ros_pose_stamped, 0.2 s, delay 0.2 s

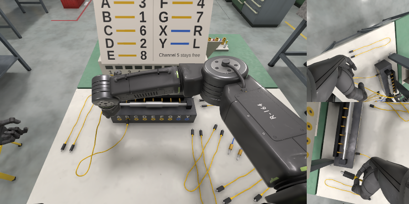R 469 192 221, 55 66 -51, -20 -49 -85, 0, tips 14 30 90, 16 42 92, 6 38 53, -8 36 47, -18 35 43. L 363 442 236, 36 -92 -16, -1 -17 98, 23, tips 13 -15 90, 14 -64 91, 5 -36 63, -8 -34 56, -18 -33 50. Base. Head 0 53. Camera 128 3 677, 61 0 -80, 0 -100 0
right_pose: {position: {x: 0.4686, y: 0.1917, z: 0.2209}, orientation: {x: -0.839, y: 0.227, z: -0.205, w: 0.450}}
right_gripper: {position: 0.0000}
right_thumb: {thumb_x: 0.0144, thumb_y: 0.0297, thumb_z: 0.0900}
right_index: {index_x: 0.0160, index_y: 0.0425, index_z: 0.0917}
right_middle: {middle_x: 0.0058, middle_y: 0.0377, middle_z: 0.0528}
right_ring: {ring_x: -0.0085, ring_y: 0.0362, ring_z: 0.0471}
right_little: {little_x: -0.0182, little_y: 0.0351, little_z: 0.0427}
left_pose: {position: {x: 0.3630, y: 0.4422, z: 0.2362}, orientation: {x: 0.753, y: 0.115, z: 0.141, w: 0.632}}
left_gripper: {position: 0.0233}
left_thumb: {thumb_x: 0.0132, thumb_y: -0.0146, thumb_z: 0.0903}
left_index: {index_x: 0.0136, index_y: -0.0645, index_z: 0.0909}
left_middle: {middle_x: 0.0049, middle_y: -0.0364, middle_z: 0.0627}
left_ring: {ring_x: -0.0083, ring_y: -0.0340, ring_z: 0.0556}
left_little: {little_x: -0.0183, little_y: -0.0332, little_z: 0.0504}
base: {forward: 0.0000, left: 0.0000, turn_left: 0.000}
head: {pan: -0.002, tilt: 0.919}

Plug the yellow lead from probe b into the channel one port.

right_pose: {position: {x: 0.5057, y: 0.2009, z: 0.2130}, orientation: {x: -0.819, y: 0.158, z: -0.209, w: 0.511}}
right_thumb: {thumb_x: 0.0166, thumb_y: 0.0425, thumb_z: 0.0835}
right_index: {index_x: 0.0191, index_y: 0.0300, index_z: 0.0830}
right_ring: {ring_x: -0.0090, ring_y: 0.0357, ring_z: 0.0466}
right_little: {little_x: -0.0179, little_y: 0.0351, little_z: 0.0427}
left_pose: {position: {x: 0.3629, y: 0.4423, z: 0.2363}, orientation: {x: 0.753, y: 0.114, z: 0.141, w: 0.632}}
left_gripper: {position: 0.0231}
left_thumb: {thumb_x: 0.0140, thumb_y: -0.0149, thumb_z: 0.0900}
left_index: {index_x: 0.0136, index_y: -0.0646, index_z: 0.0909}
left_middle: {middle_x: 0.0049, middle_y: -0.0364, middle_z: 0.0628}
left_ring: {ring_x: -0.0083, ring_y: -0.0340, ring_z: 0.0548}
left_little: {little_x: -0.0182, little_y: -0.0332, little_z: 0.0505}
